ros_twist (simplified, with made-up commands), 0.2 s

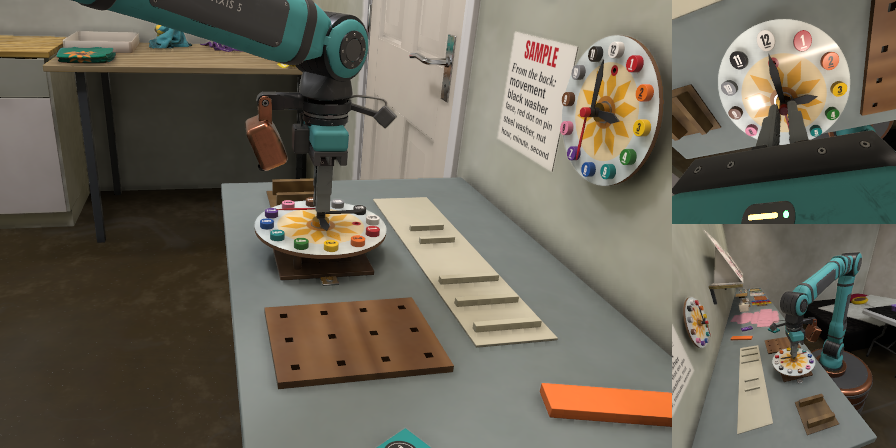R 533 245 89, -1 0 -100, -13 -99 0, 12. Base. Camera 288 -531 414, 30 86 -41, 95 -31 5

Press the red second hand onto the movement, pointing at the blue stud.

twist: {linear: {x: -0.005, y: 0.001, z: -0.003}, angular: {x: 0.00, y: 0.00, z: 0.00}}
gripper: {position: 0.000}
cmd_vel: {linear: {x: 0.000, y: 0.000}, angular: {z: 0.00}}
